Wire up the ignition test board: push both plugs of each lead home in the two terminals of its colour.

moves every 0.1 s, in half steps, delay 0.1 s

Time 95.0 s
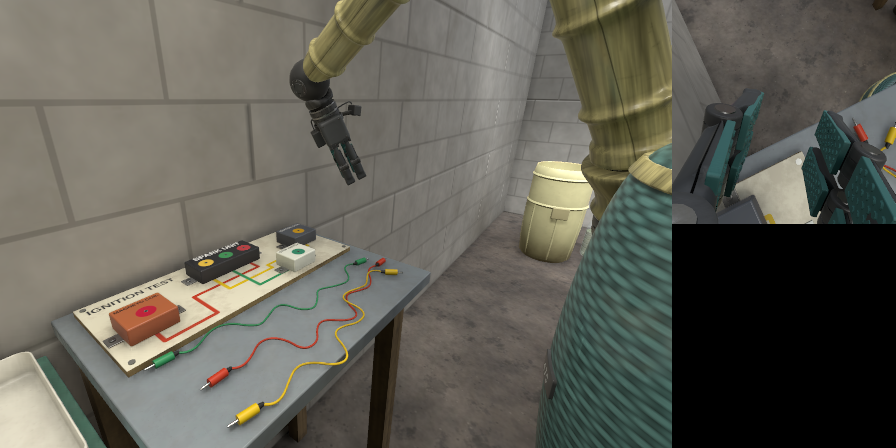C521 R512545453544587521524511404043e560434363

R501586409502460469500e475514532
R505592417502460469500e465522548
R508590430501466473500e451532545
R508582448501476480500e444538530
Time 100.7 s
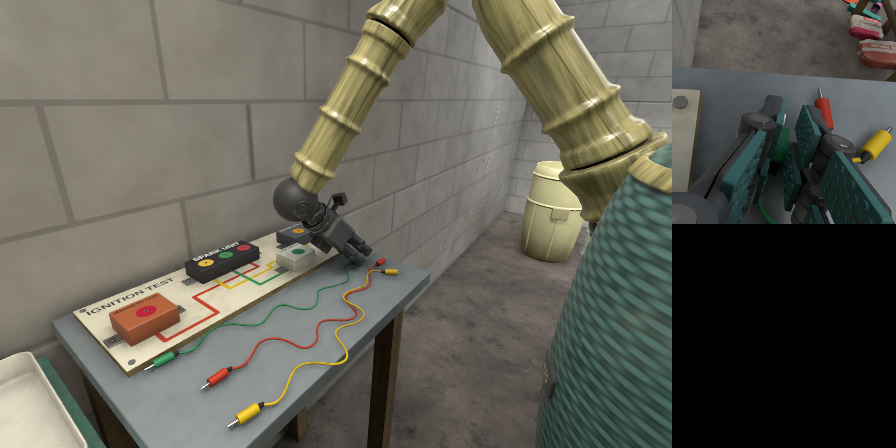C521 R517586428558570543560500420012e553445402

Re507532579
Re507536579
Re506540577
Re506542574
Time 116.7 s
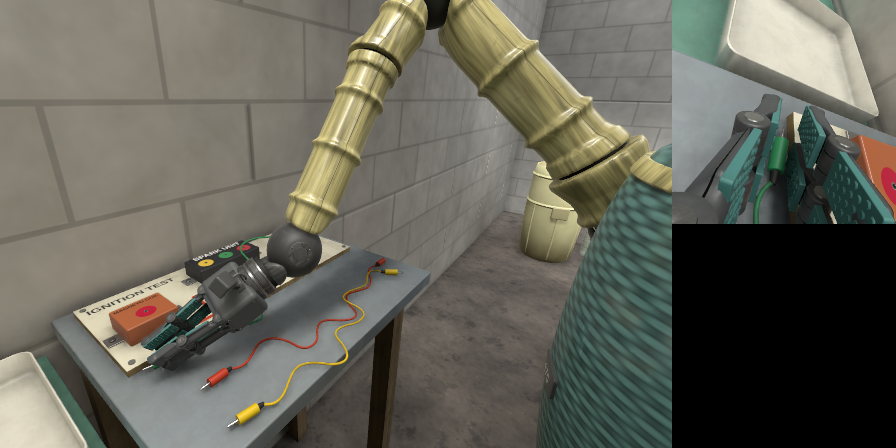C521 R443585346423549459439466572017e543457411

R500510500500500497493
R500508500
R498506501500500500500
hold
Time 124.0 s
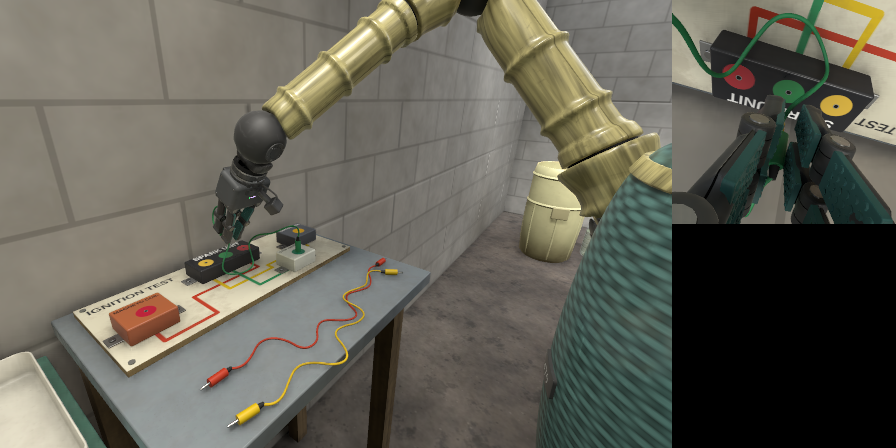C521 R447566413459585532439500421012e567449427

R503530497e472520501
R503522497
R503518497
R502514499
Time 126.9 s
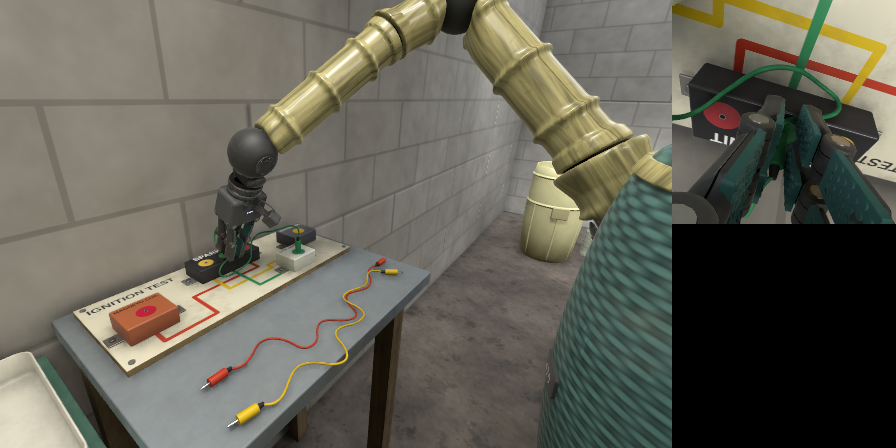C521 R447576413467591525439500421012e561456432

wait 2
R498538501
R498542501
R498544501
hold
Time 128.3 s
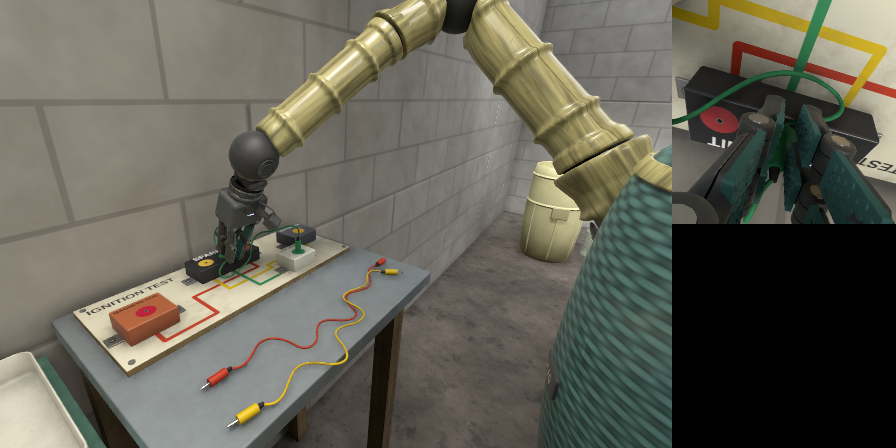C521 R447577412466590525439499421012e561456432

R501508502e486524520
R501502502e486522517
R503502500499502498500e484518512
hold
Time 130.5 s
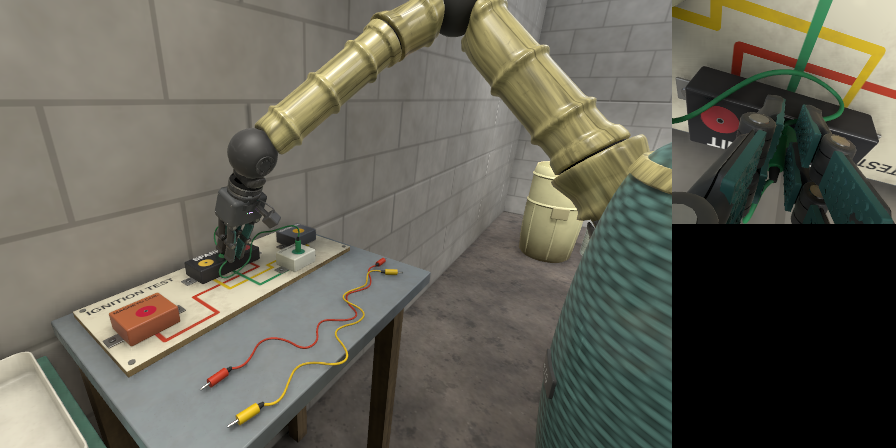C521 R447577413467591524439499420012e562456433

hold
hold
R502502499
hold
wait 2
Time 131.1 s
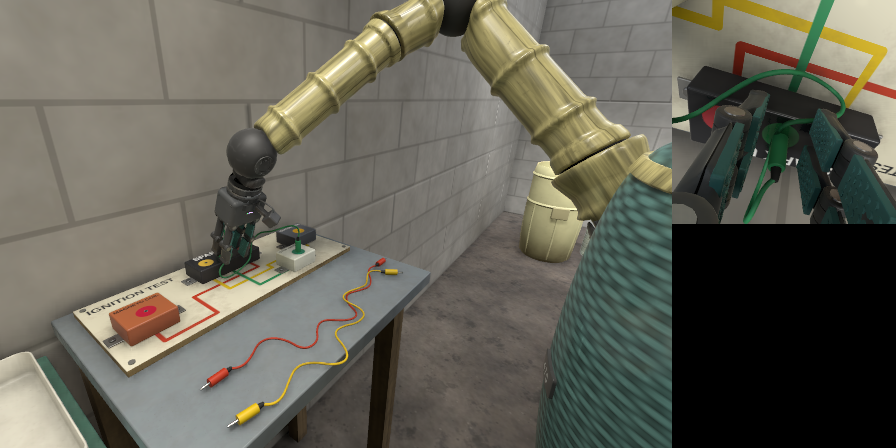C521 R447577413468592524439499421034e562456433

R502498499497500497492
R503496497498500494500
R502496499499500496500
R502498499499500498500
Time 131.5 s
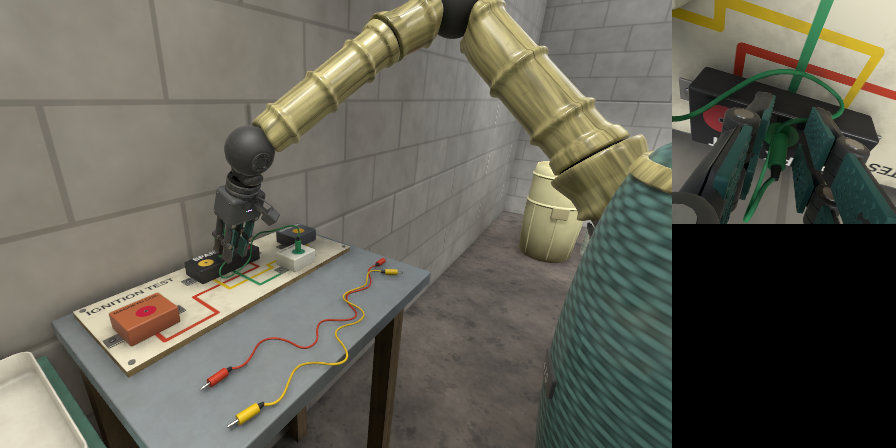C521 R447576413470593523439500421026e562457434

R502500499
hold
hold
hold
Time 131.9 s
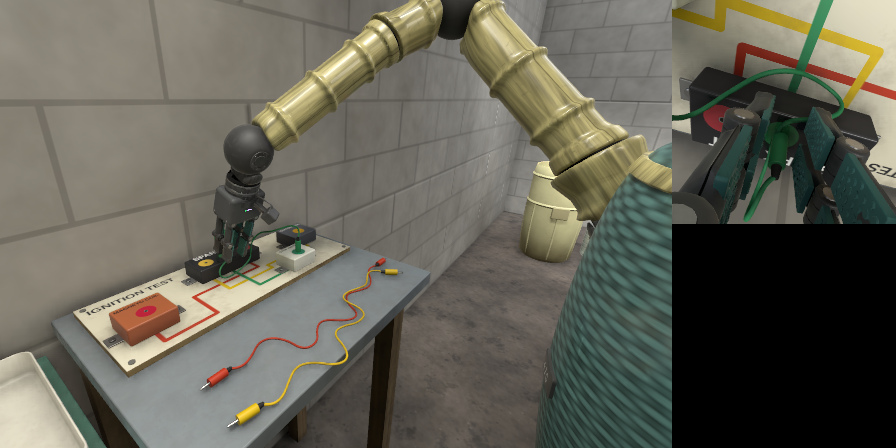C521 R447576413470593522439500421026e562457435

R502500499500500500474
hold
hold
hold
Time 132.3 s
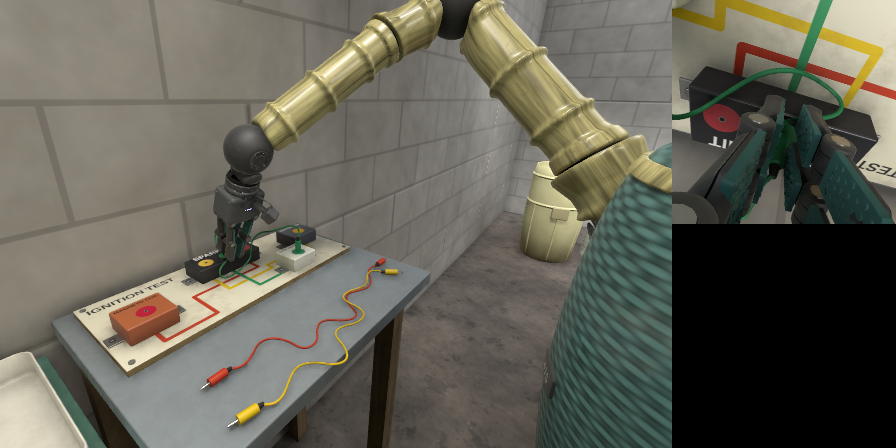C521 R447576413471593522439500420012e562458435

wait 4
R502494499
R502488499
R502480499e495508507
R503472497e498504504
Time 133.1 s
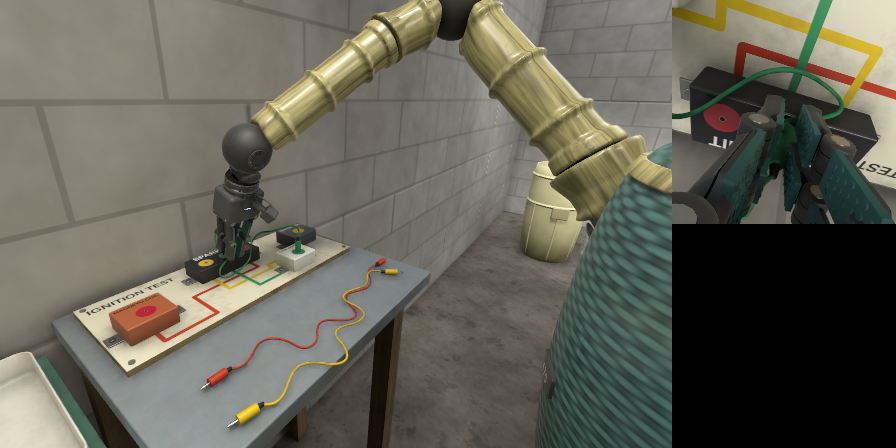C521 R447576413472593522439500421012e562458435

R503466497
R503458497
R505462496
R502468499e500504503
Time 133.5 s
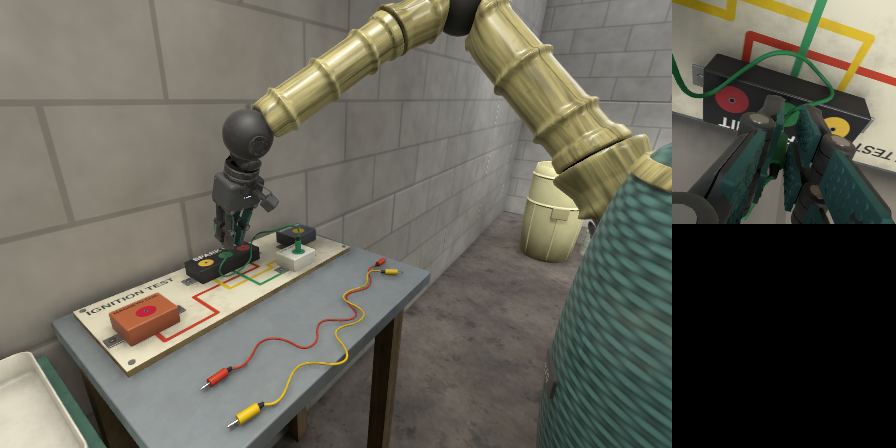C521 R447569413470593522439500420012e564456435

R500466500e500506506
R502466499e498506504
R503478497e493506504
Re487510503
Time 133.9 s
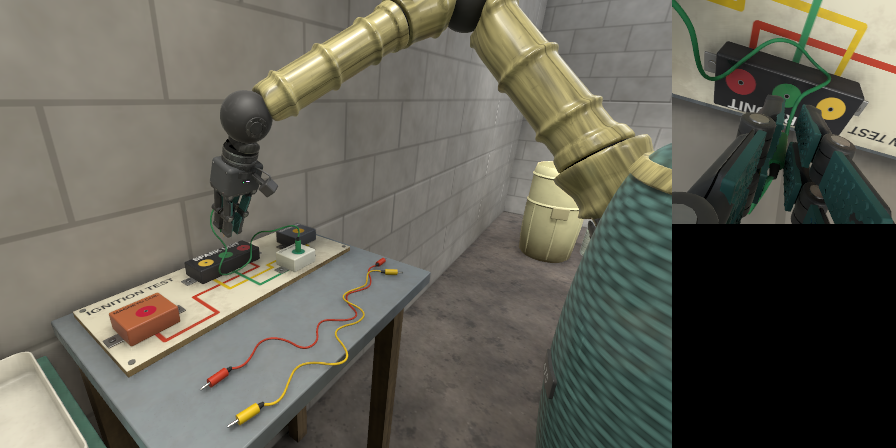C521 R447562413470593522439500420012e568454435

hold
hold
R503514500
R503528503
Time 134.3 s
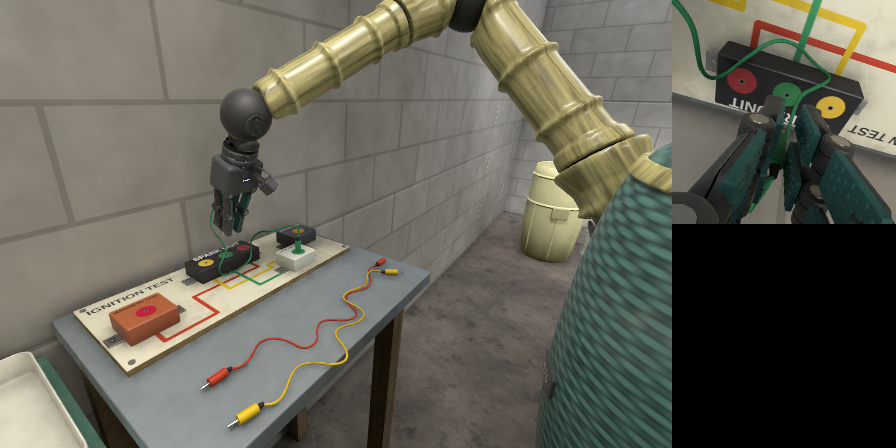C521 R447562413470593522439500420012e568454435

R503538503
R504538502e473522505
R504530499e473522505
R503522497e474518504
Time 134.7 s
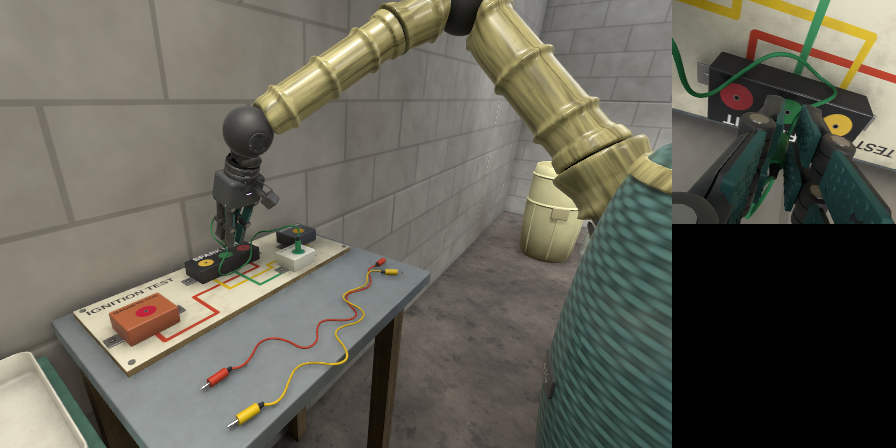C521 R447569413471593522439500420012e566456435

R500516497e477516501
R499510496e479516500
Re483514502
hold
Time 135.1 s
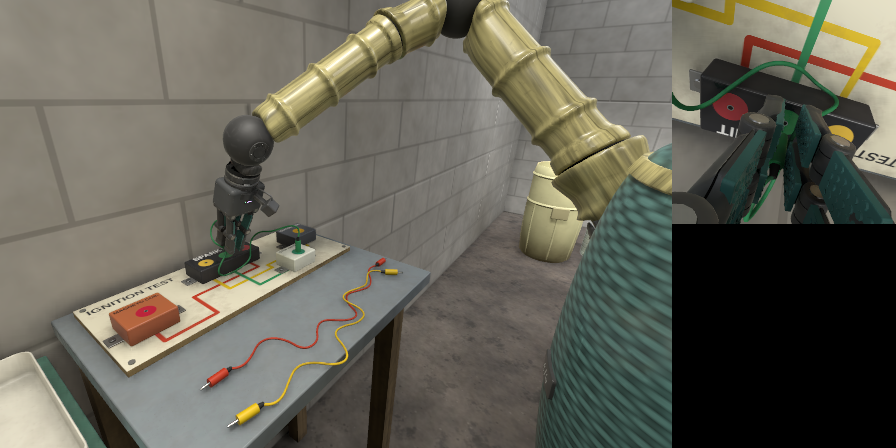C521 R447572413471593522439500421012e564457435

hold
R502502499
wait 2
R502502496
hold
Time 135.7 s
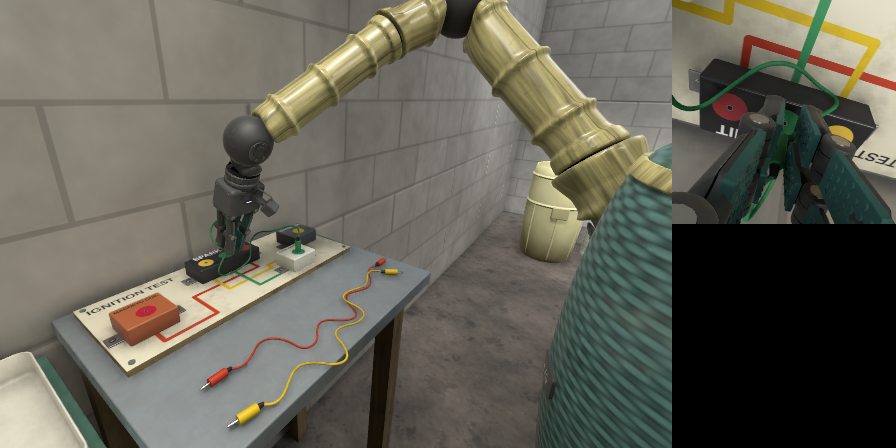C521 R447572413471593522439500421012e564457435

R500504497
R502504499
R502508499
R502510499
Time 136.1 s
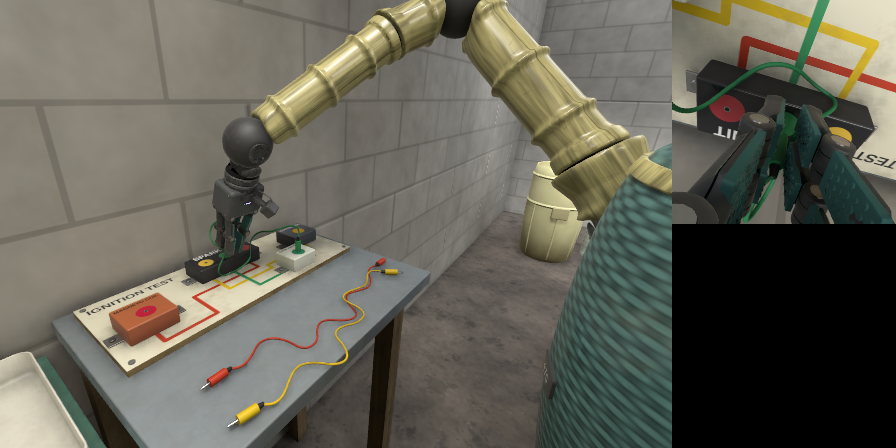C521 R447573413471593522439500420012e563457435

R502512499
R503510497
R503510497
hold
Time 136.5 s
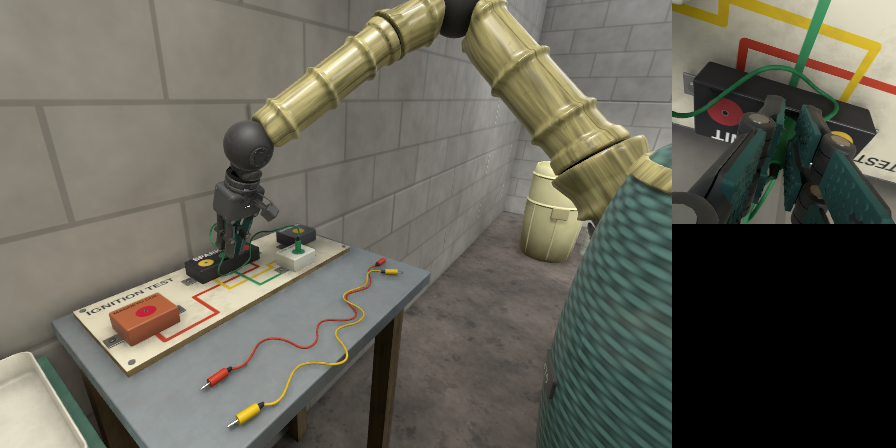C521 R447574413470593523439500420012e562457434

hold
hold
R502512499
R502518499
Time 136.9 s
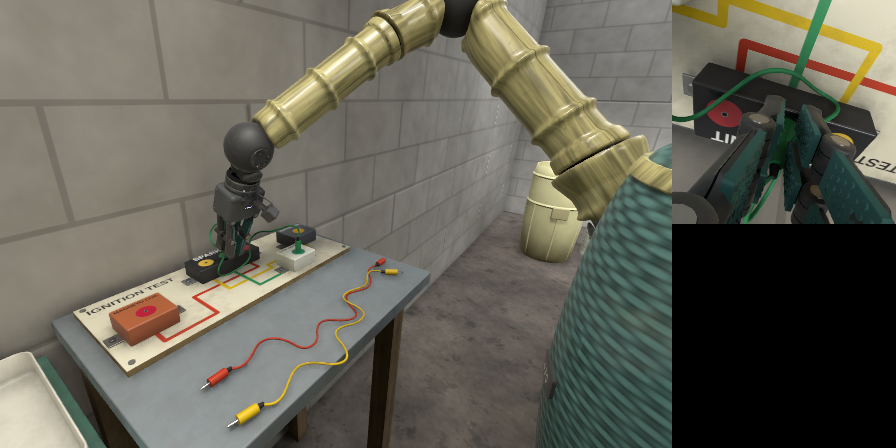C521 R447575413470593523439500421012e562457434

R502522499497500497500e476528515
R500526500
R500530500496500495500
R500532500
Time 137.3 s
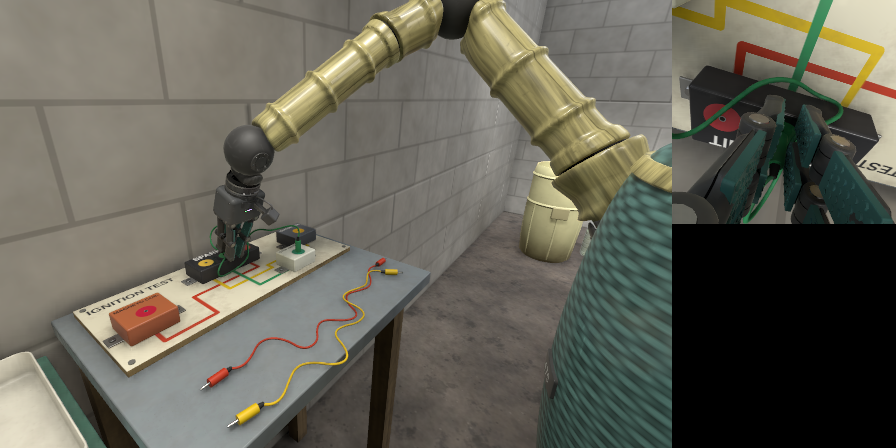C521 R447576413470593523439500421012e561458434

R500528500496500495500
hold
hold
R501518502
R503508500496500495500
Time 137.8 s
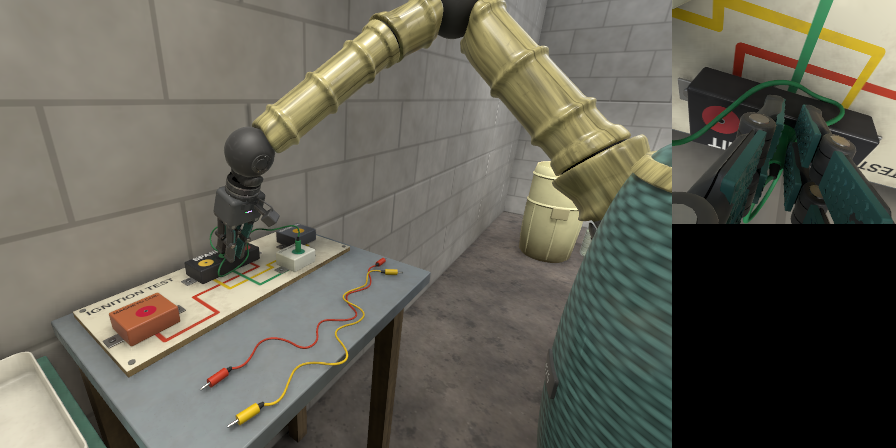C521 R447577413469592524439500421012e561457434

R502504499497500497500
R502500499
hold
hold
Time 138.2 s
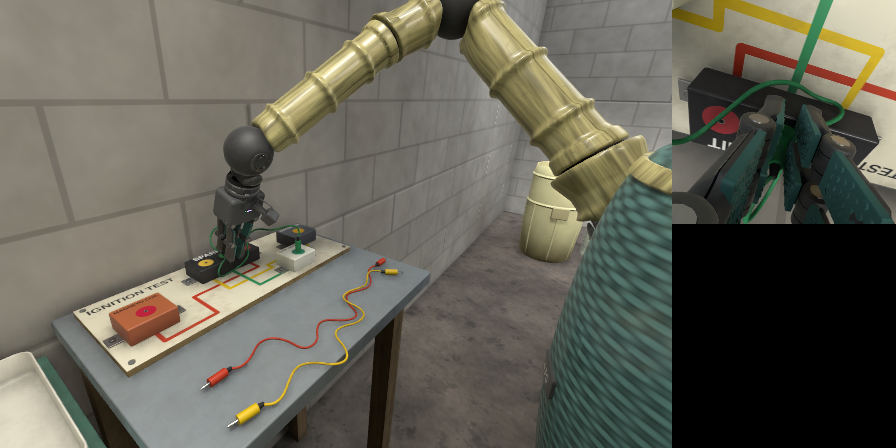C521 R447577413470593523439500421012e561458434

R502500499500500500522
hold
hold
hold
hold
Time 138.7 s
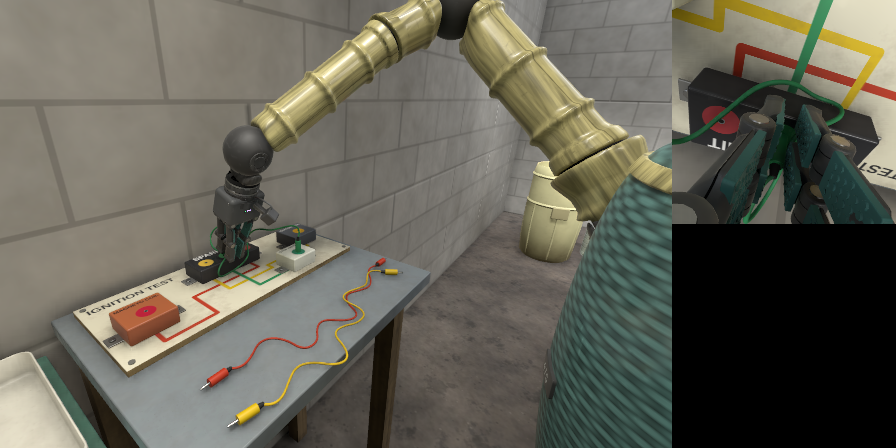C521 R447577413471593522439500421012e561458434

hold
hold
hold
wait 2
R510480496e501508510
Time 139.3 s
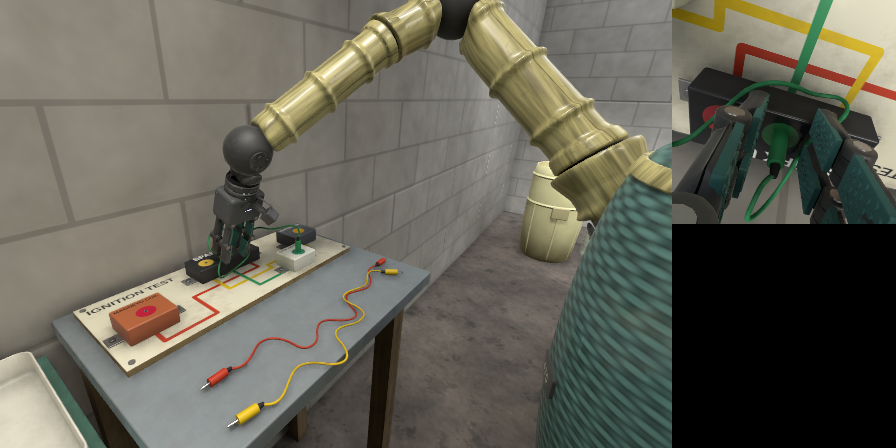C521 R447576413471593522439500421034e561458434

R520460496500498497500
R538450499503488485500
R550454499505478469500
R561462503506472458500e502518524
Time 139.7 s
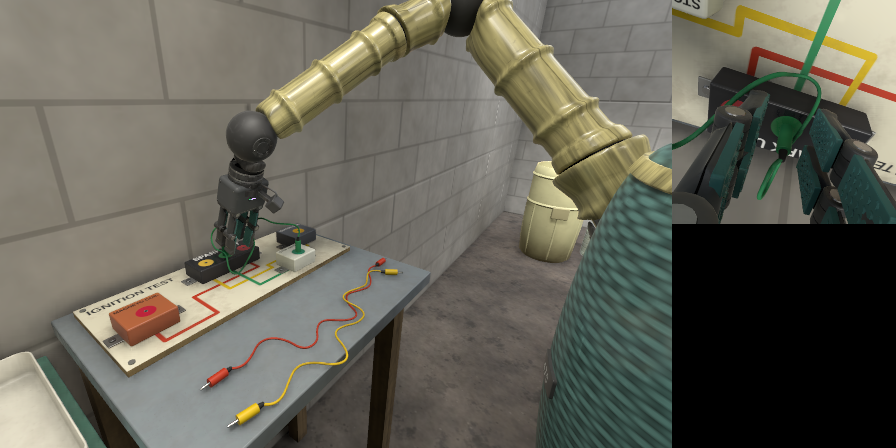C521 R451569412474594522442503418034e566456436

R571470505506468452508
R577478507505466451500
R579484506505466451500
R579490506507466449500e479512500
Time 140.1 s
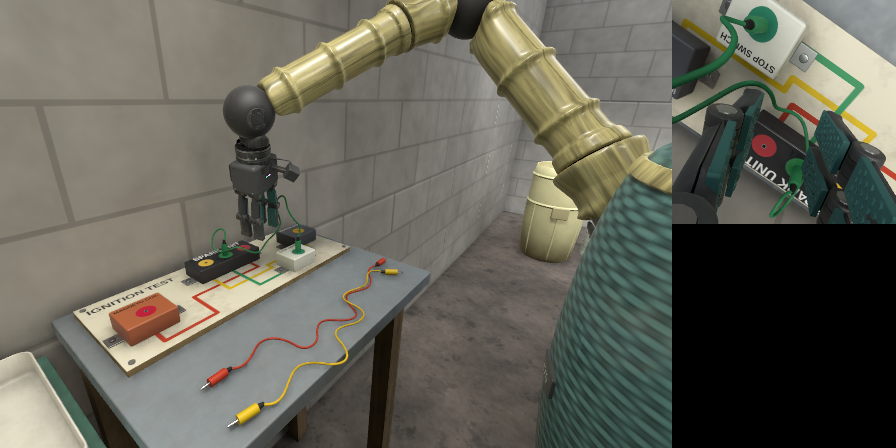C521 R465562414500597523466522408042e570456440

R577496507508466451500e473514497
R576502508508466451500e469512492
R577506507507466449500e467512489
R577510507508466448500e464512489
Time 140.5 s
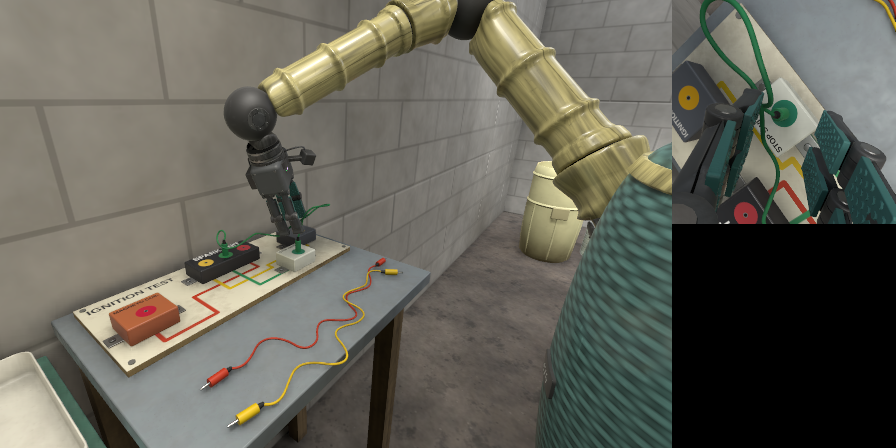C521 R482561416526591531500532405042e569457440

R576514508508466448500e463512487
R576516508508466451500e461514486
R575520507508466451500e459498464
R575526507508466451500e452484438
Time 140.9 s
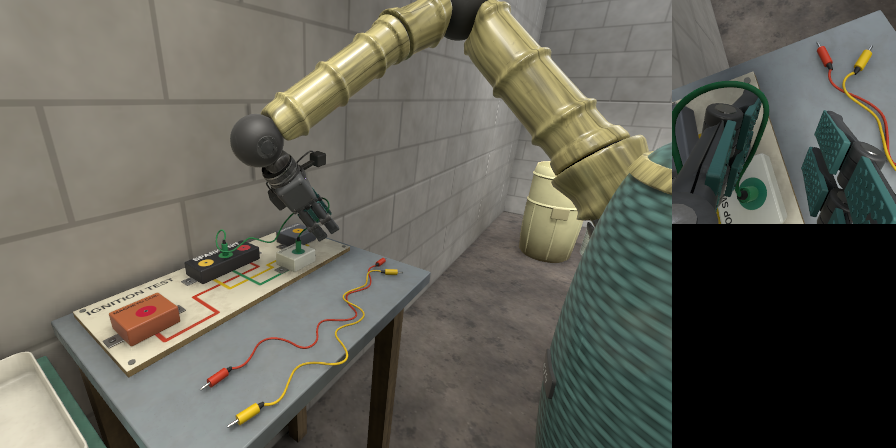C521 R497563418547576545536530412042e565457437

R572528507508466451500e448478418
R572532507508466451500e442482408
R573538508506468452500e438494416
R572540510506474458500
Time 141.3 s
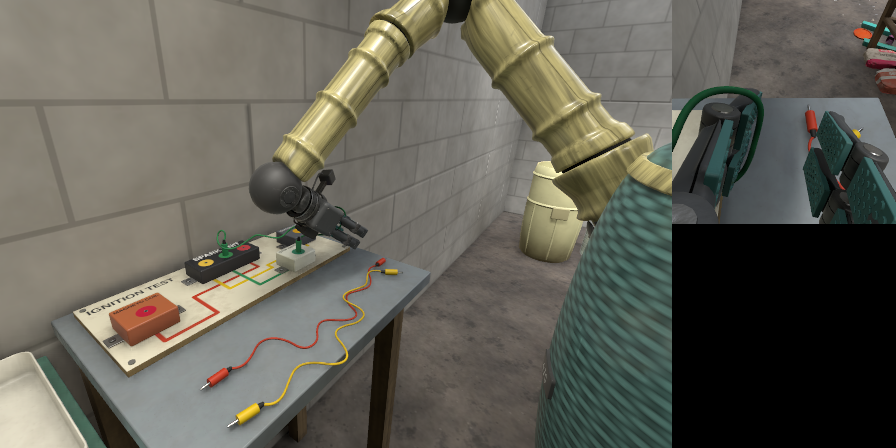C521 R511569420556554563566516427046e557452421

R574542513506480464500
R578546517502490475500
R508498501500500500500e489510502 B500500500
R500488497498504501485
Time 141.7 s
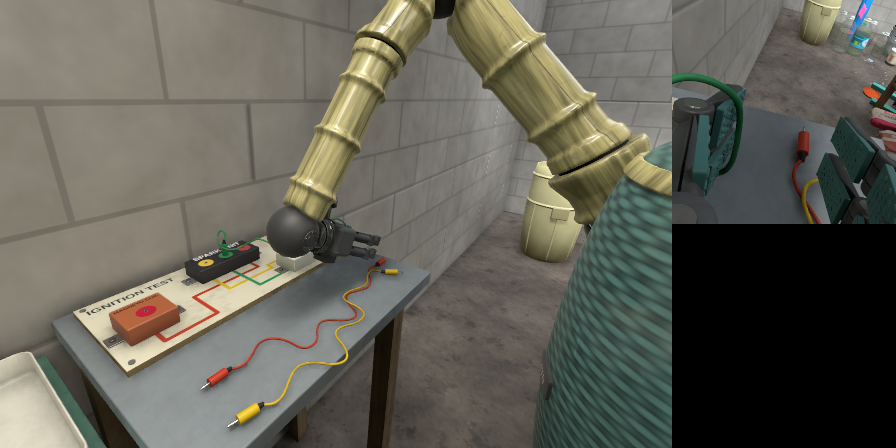C521 R516576421552540575581506441073e548453412

hold
R522510504
hold
R527504501
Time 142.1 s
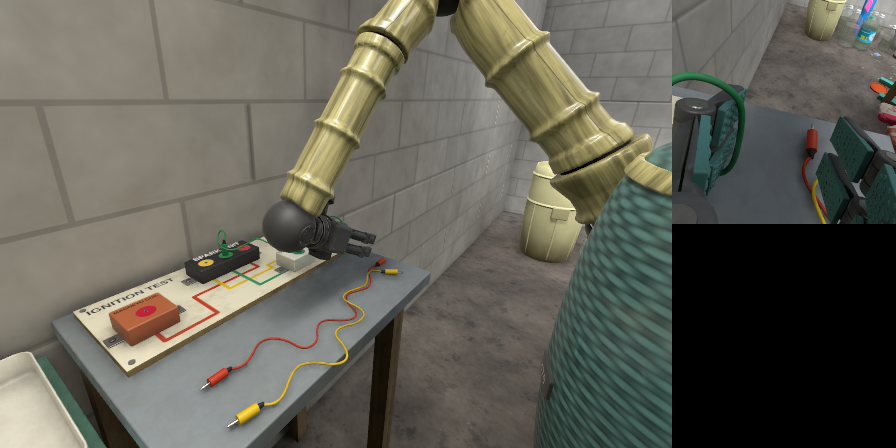C521 R513574420551543575580509441065e550452412

R523506502
R521508503
R521506503
R518504503500504494504
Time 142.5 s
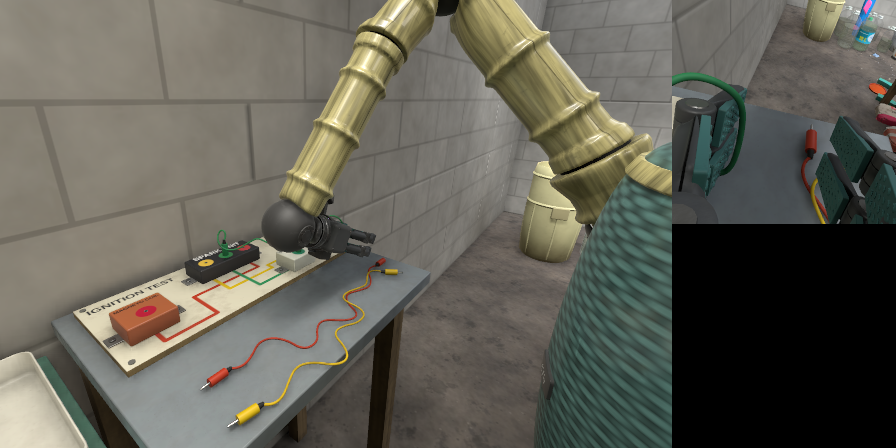C521 R513574420551542575580508441065e549452411

hold
R517506501
R515506503
R515504503
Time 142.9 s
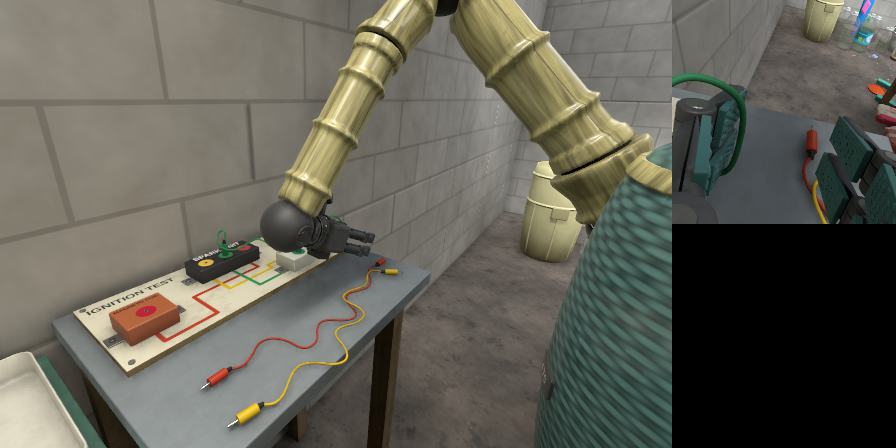C521 R512574420551542575580509440064e549452411

R514504501499502496500
hold
hold
hold
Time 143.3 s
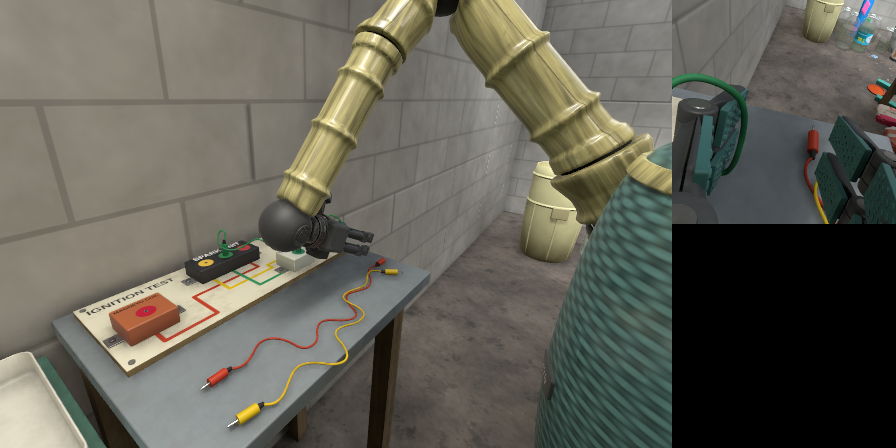C521 R512573420551542575580508440063e548452411

hold
hold
hold
hold
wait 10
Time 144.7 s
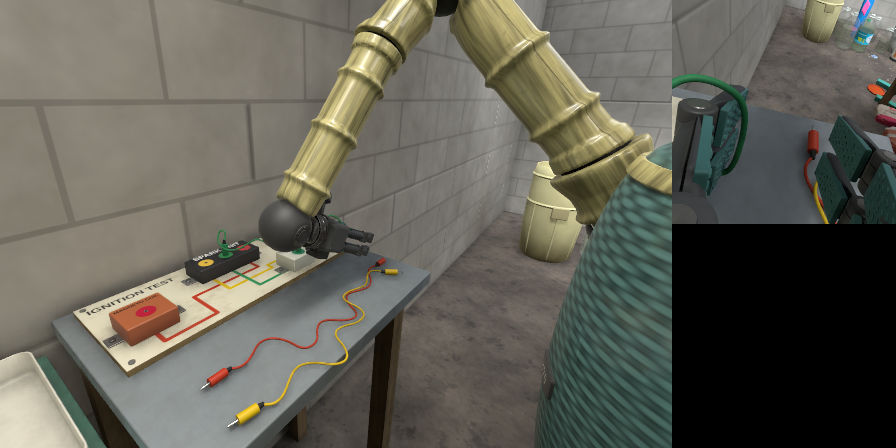C521 R512573420551542575580508440063e548452411

hold
hold
hold
hold
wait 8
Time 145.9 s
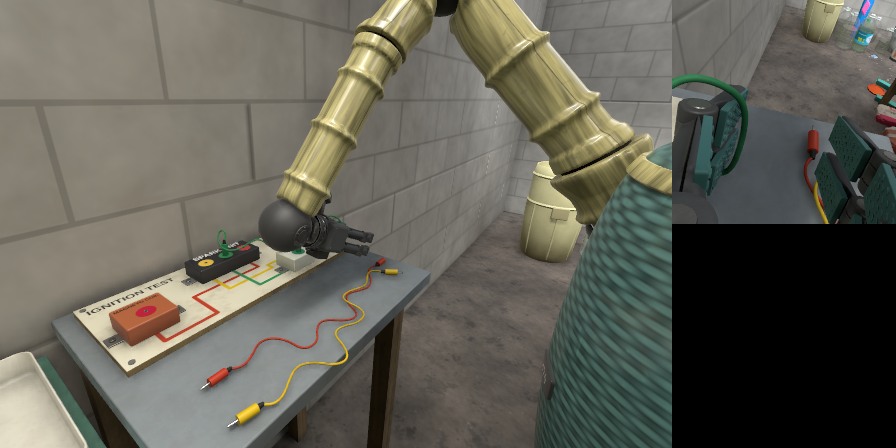C521 R512573420551542575580508440063e548452411

hold
hold
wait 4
R505502503
R497500503
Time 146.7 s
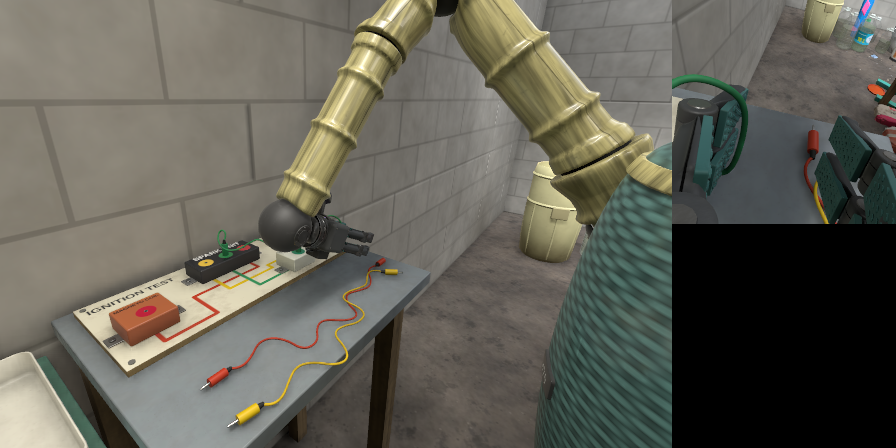C521 R512573421551542575580508440063e548452411

R491498502
R490498501e480508486
R494500500499500498510e484506485
hold
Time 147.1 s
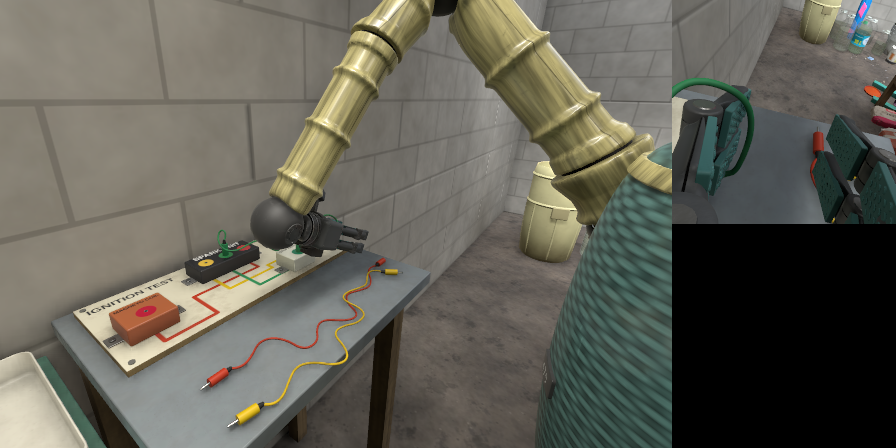C521 R509572421553541574580507440059e547452409

hold
R503500500500500500491
R502500499
hold
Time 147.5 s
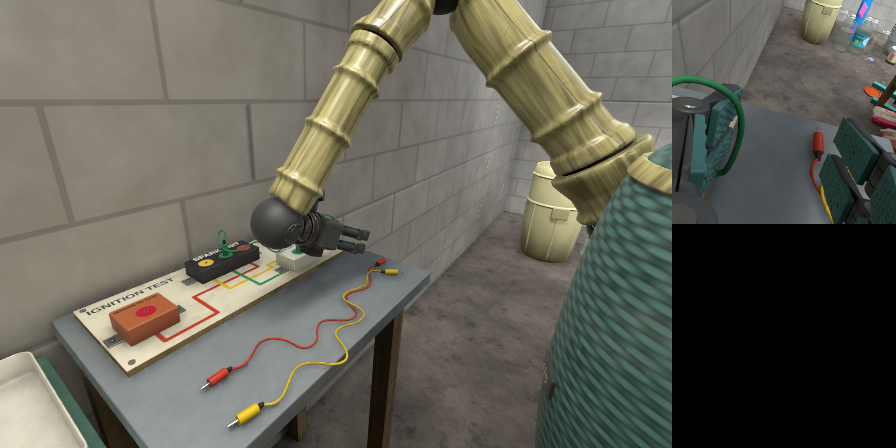C521 R509572421553541574580506440065e547452408

hold
hold
hold
R496498493
R490494485
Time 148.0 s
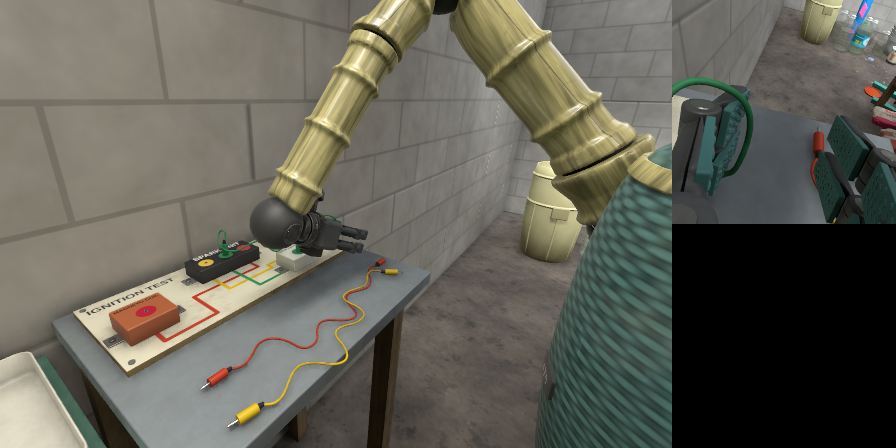C521 R509572421553541574580506440061e547452408

R486488478
R481486474
R477484470e479500460
R476482466e478494437
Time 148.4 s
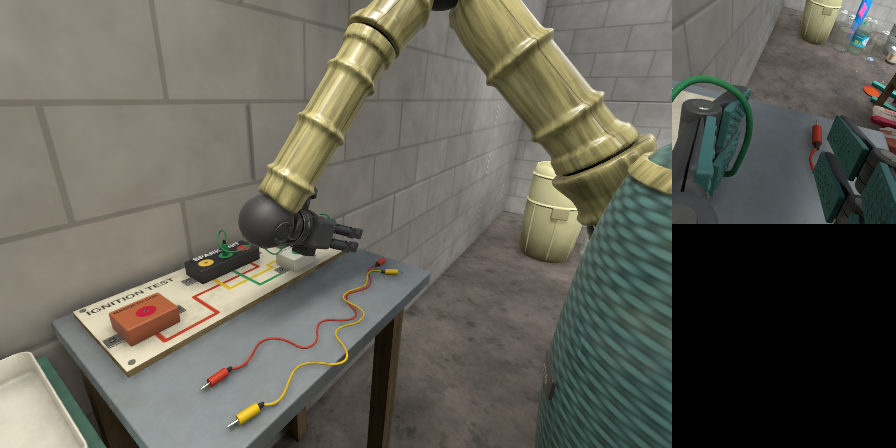C521 R505570416553541574580506440060e546451405

R476482466e478498447
R481486472
R490494488
R497498497
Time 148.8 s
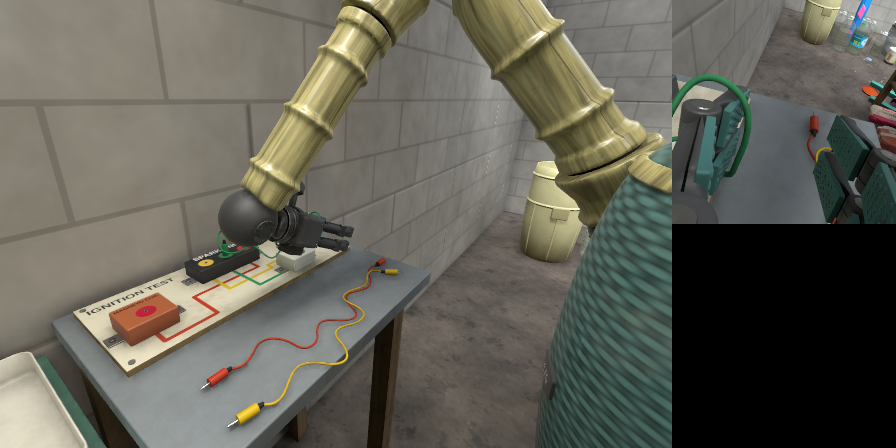C521 R500566410553541574580506440061e544449394

hold
hold
hold
R498486501
R493472504
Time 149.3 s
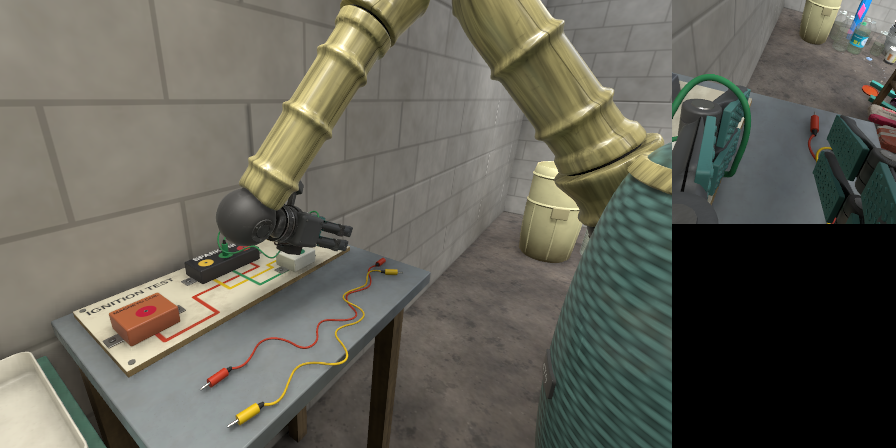C521 R500566410553541574580506440061e544449394

R488462508
R485462510
R484468512e497498484
R485476510e493496464
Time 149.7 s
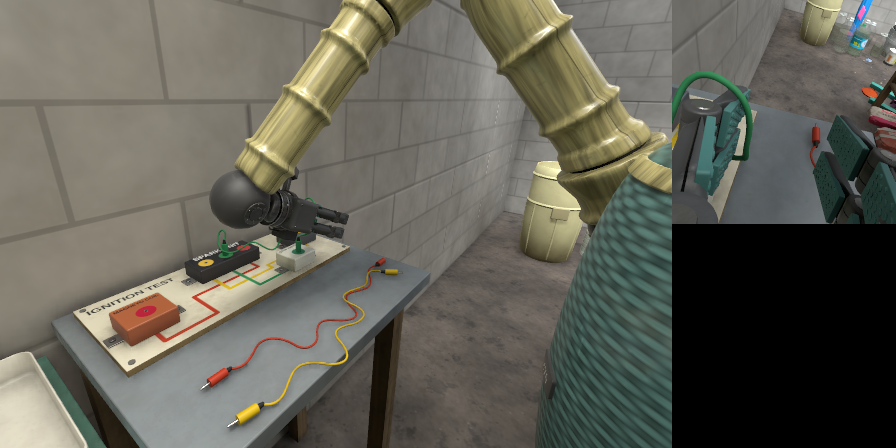C521 R497559412553541574580506440061e547446393

R487484506e488502471
R490490504
R495498504
hold
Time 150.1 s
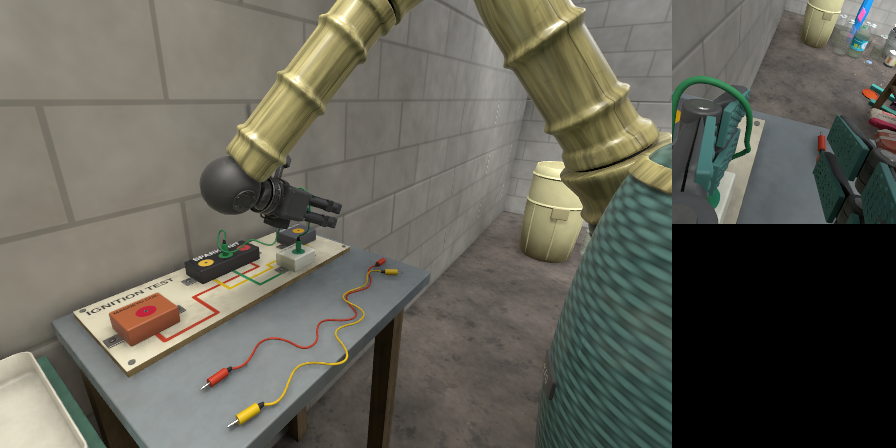C521 R494555414553541574580506440061e548444388

hold
R502500499
hold
R503496497
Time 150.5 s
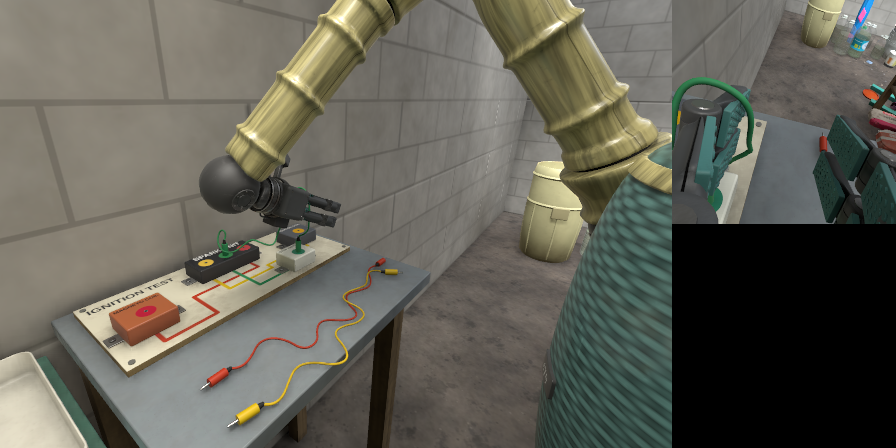C521 R494555414553541574580506440061e548444388

R503492495
R505490493
R505490493
R502490493
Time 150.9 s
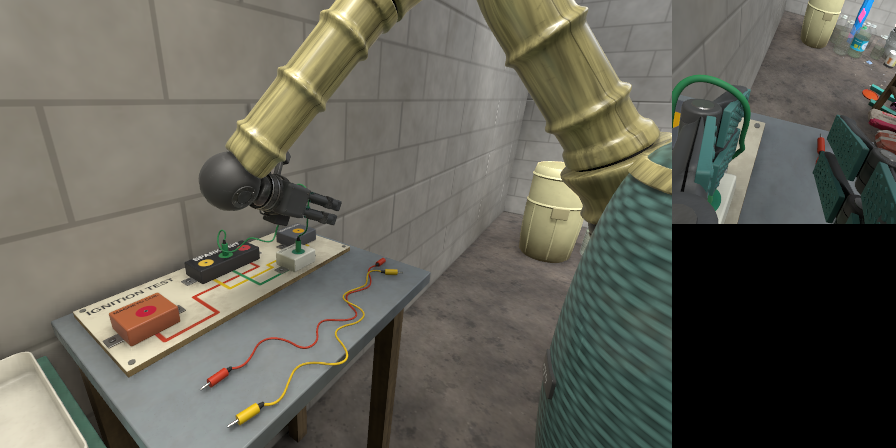C521 R494553414553541574580506440061e549443387

R502490493
R503490492
R505488493
R503488495
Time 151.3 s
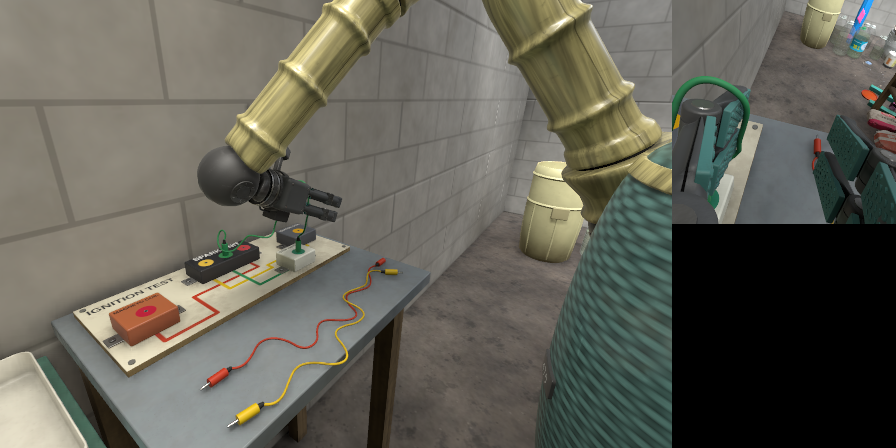C521 R494551412553541574580506440061e551442386

R503490495501502502500
R503490492
R503488492
R503488492
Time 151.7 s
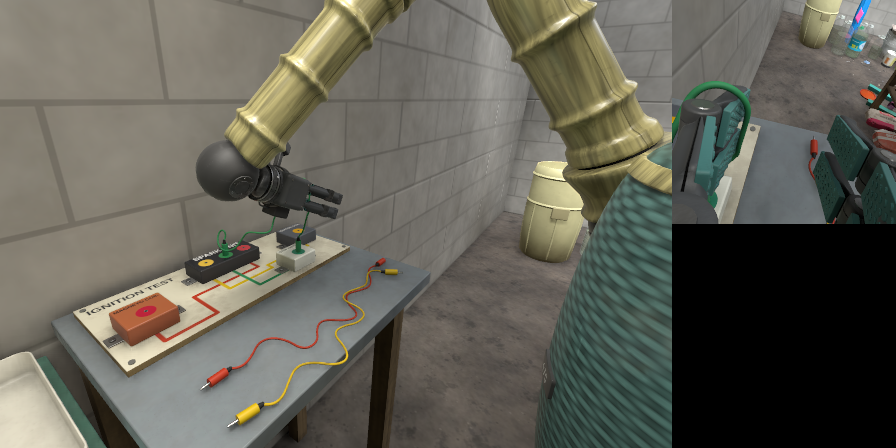C521 R494549411553541574579506440061e552441385

R503490495
R502494496
hold
R503498497
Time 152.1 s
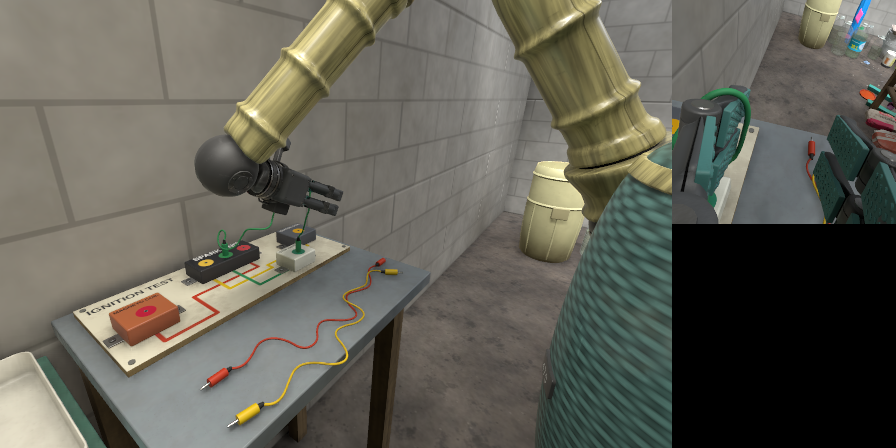C521 R494547411553542574579506440061e553440385

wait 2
R499498493
R496498490e481514506
R494498490
R494498490
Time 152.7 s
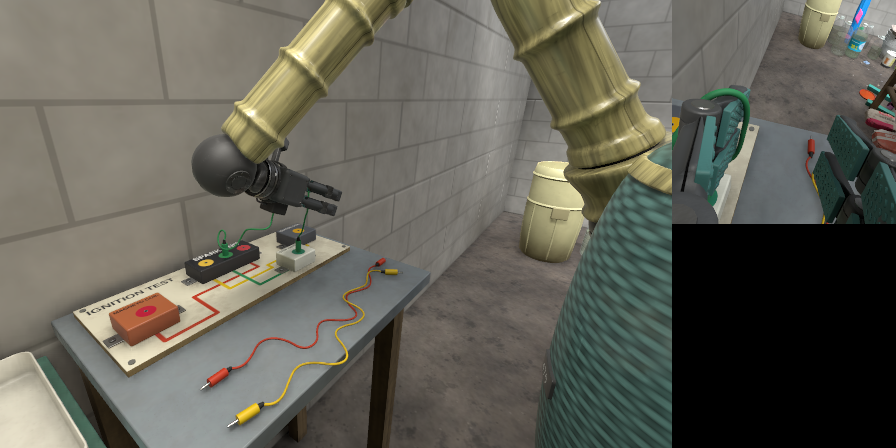C521 R494547410553542574579506440061e553441385

R495498488
R495498488
R494498490
R494498490
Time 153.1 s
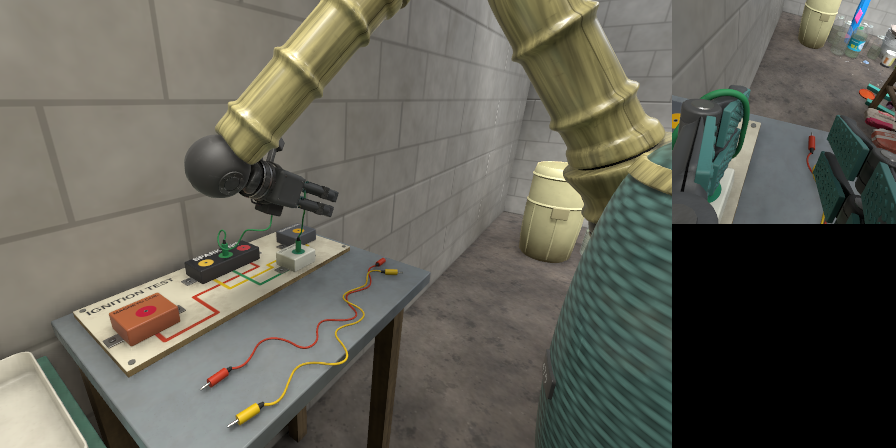C521 R492547408553541574579506439061e551441384

R494496487
R494496487
R495496488
R494498490
